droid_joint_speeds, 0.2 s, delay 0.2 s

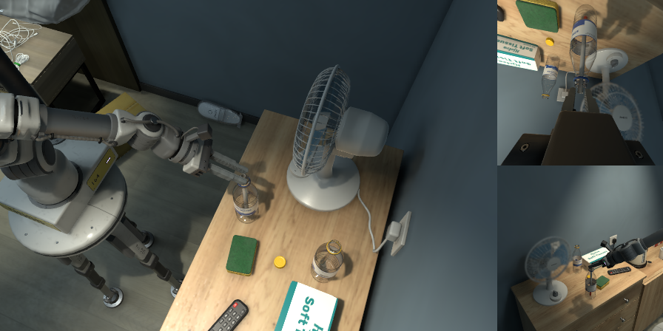R joints 58 21 84 130 -105 22 -84, 516 139 230, 74 21 -64, -27 96 0, 17. Torso joints 376. Camera 721 -240 1032, -22 44 -87, 93 37 -4

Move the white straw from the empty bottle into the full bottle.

[0.15, -0.20, 0.09, -0.05, 0.32, -0.18, -0.23, 0.88, 0.000]
